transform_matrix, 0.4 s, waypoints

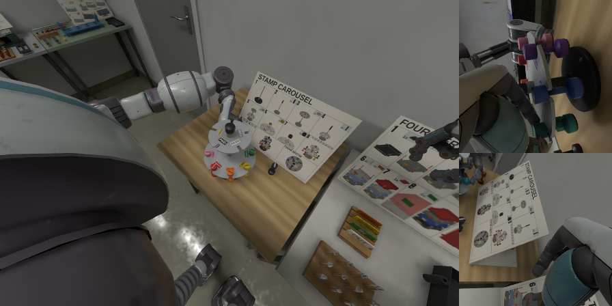R 621 -163 314, 10 -5 -99, 50 87 0, 16, tips 21 33 153, 23 83 154, 9 55 93. L 511 283 121, 14 -85 -50, 98 18 -2, 10, tips 22 -37 153, 24 -78 155, 9 -56 78. Base. Head 44 57. Camera 186 49 620, 39 38 -84, 69 -72 0
right matrix: -0.860 0.502 0.098 0.621 0.499 0.865 -0.053 -0.163 -0.111 0.003 -0.994 0.314; gripper: 0.016; thumb: 0.021 0.033 0.153; index: 0.023 0.083 0.154; middle: 0.009 0.055 0.093
left matrix: -0.103 0.984 0.142 0.511 0.494 0.175 -0.852 0.283 -0.863 -0.018 -0.504 0.121; gripper: 0.010; thumb: 0.022 -0.037 0.153; index: 0.024 -0.078 0.155; middle: 0.009 -0.056 0.078
base: 0.000 0.000 0.000
head: 0.767 0.996

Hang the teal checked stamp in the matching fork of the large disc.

right middle: 0.009 0.055 0.092
left matrix: -0.103 0.984 0.142 0.512 0.494 0.175 -0.852 0.283 -0.863 -0.018 -0.504 0.121; gripper: 0.015; thumb: 0.021 -0.034 0.153; index: 0.023 -0.082 0.154
head: 0.765 0.994
